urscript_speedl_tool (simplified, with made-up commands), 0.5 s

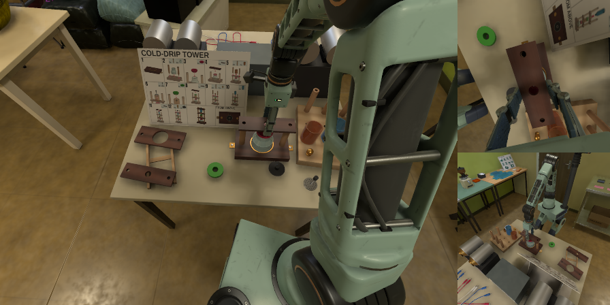R 132 540 440, -1 100 0, 5 0 100, 58. Base. Camera 696, 0 86 51, 100 0 0

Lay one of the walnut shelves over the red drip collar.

speedl(in_tool([0.000, 0.001, -0.002, 0.00, 0.00, 0.00]), a=5)
rq_move(128)
set_base([0.000, 0.000, 0.000])
